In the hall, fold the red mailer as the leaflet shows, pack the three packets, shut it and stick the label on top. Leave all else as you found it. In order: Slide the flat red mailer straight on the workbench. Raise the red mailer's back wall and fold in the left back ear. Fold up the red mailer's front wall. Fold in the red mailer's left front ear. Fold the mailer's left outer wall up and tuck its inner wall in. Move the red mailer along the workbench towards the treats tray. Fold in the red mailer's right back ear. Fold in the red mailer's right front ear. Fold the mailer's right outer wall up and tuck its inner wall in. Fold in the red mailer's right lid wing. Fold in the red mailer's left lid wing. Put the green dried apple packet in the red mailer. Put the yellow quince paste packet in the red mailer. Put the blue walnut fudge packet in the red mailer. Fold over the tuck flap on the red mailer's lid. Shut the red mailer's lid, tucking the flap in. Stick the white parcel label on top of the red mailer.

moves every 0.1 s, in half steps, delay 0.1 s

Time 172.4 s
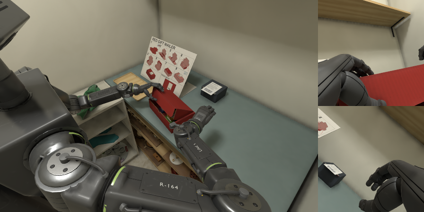C544 R542638373543573553546432557027t513520604i518559605m503559605r489560602l477561592e528590269 L489645419581548465442574466049t513492605i517430605m503430606r489430602l477428592e372642401

L480544491t497501500
L478538488504498493500t497503500i500497500m500497500r500497500l500495499
L478528488491500512500t497504500i500497500m500497500r500497500
L478520488482500529500t498505500l500497500
L478514488478500538500t499507500i500496500m500497500r500496500l501499500e435462568
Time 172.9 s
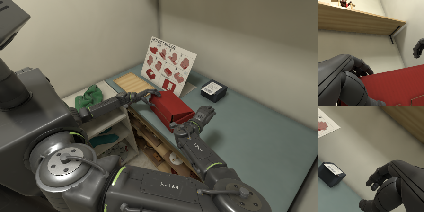C544 R542638373543573553546432557027t513520604i518559605m503559605r489560602l477561592e528590269 L485653417585542469449581470052t512491605i517427605m503427606r489426602l477423591e375651385

L480514489475500541500t500510499e434444590
L482512489475500541500l500499500
L484510490475500541500t502501500
L486512490475500541500
L485516492475500541500t501498500r501503500
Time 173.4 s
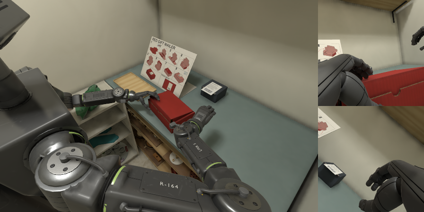C544 R542638373543573553546432557027t513520604i518559605m503559605r489560602l477561592e528590269 L481657414568561458426552457063t512499605i517423605m503424606r489421602l477421590e362634410

L484520496473500541500l500501500
L484520498476500539500r500504500e515424562
L484492498490500539500
L488454499509502539500l499499500
L489426503521502538500r499503501
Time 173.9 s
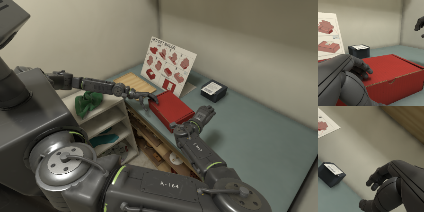C544 R542638373543573553546432557027t513520604i518559605m503559605r489560602l477561592e528590269 L477658413548573451415524453061t512498604i517423605m503424606r490424602l478424591e363618423

L490414506526502535500r500500501
L493436504520502526500r500499500
hold
L498488500
Lr500499500
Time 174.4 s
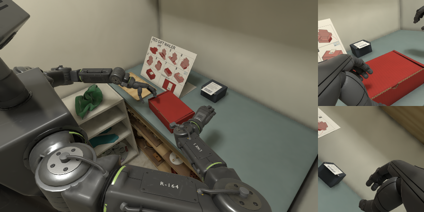C544 R542638373543573553546432557027t513520604i518559605m503559605r489560602l477561592e528590269 L476647415534585461411515456061t512498604i517423605m503424606r489424602l477422591e365613426

hold
hold
B507502500
B519506500
B533511499
B541514499
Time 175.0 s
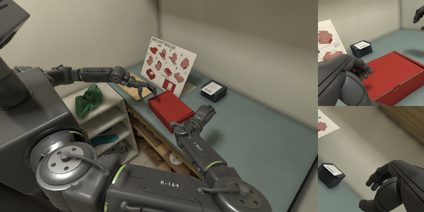C544 R543637375543573553546431556027t513520604i518559605m503559605r489560602l477561592e529590272 L477646417534585461411516457061t512498604i517423605m503424606r489423602l477422591e367613429

B544515499
B540514499
B531510499
B517505500
hold
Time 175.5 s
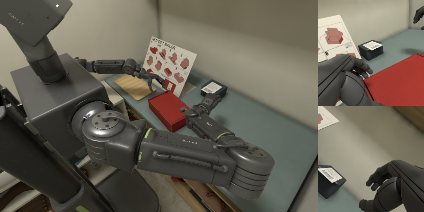C544 R554638395543574552547432557027t513520604i518559605m503559605r489560602l477561592e539590291 L489647438534585460411515457061t512498604i517423605m503424606r489423602l477422591e377613449

hold
hold
hold
hold
hold
